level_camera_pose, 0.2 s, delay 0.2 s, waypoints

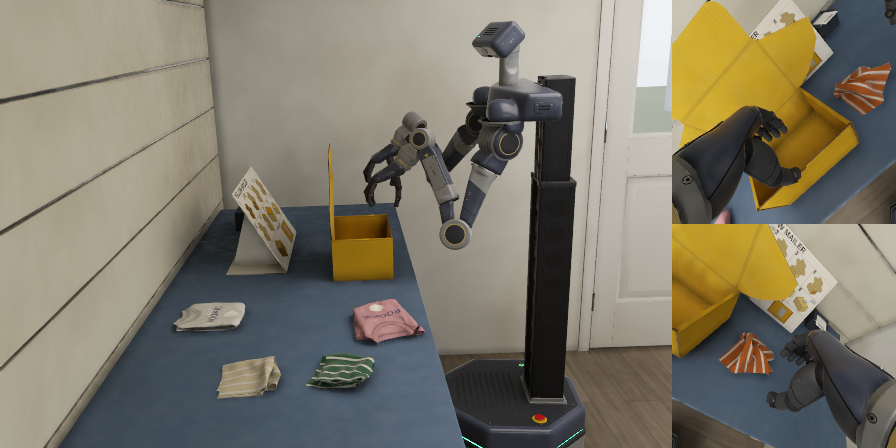R 138 526 2262, -5 100 0, -100 -5 -4, 60, tips 15 9 124, 21 84 125, 4 84 125, -13 85 122, -28 86 110. L 130 526 1982, -5 100 1, 97 5 -24, 59, tips 15 -10 125, 21 -84 125, 4 -84 125, -13 -85 121, -28 -87 109. Base. Camera 728, -1 29 96, 100 4 0
R534632816495600500400495496060t500500500i500500500m500500500r500500500l500500500 L532631746495600501597505476059t500500500i500500500m500500500r500500500l500500500 B500500500

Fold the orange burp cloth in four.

Rl500499500 Li500501500l500501500 B505402491
